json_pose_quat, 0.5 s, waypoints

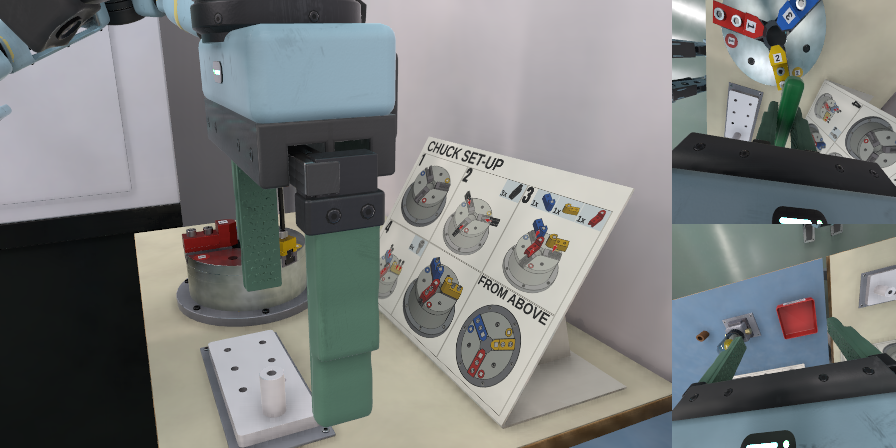R 312 -387 300, 0 0 -100, 0 100 0, 110. L 463 205 258, 1 -1 -100, 99 10 1, 17. Base. Camera 255 -598 413, 34 89 -31, 93 -36 -2
{"right": {"position": [0.312, -0.387, 0.300], "rotation": [0.000, 0.000, -1.000, 0.000], "gripper": 0.110}, "left": {"position": [0.463, 0.205, 0.258], "rotation": [0.006, 0.671, 0.742, -0.001], "gripper": 0.017}, "base": [0.000, 0.000, 0.000]}

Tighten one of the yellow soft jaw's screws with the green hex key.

{"right": {"position": [0.312, -0.388, 0.300]}, "left": {"position": [0.463, 0.205, 0.252], "rotation": [0.006, 0.653, 0.757, -0.001], "gripper": 0.000}}
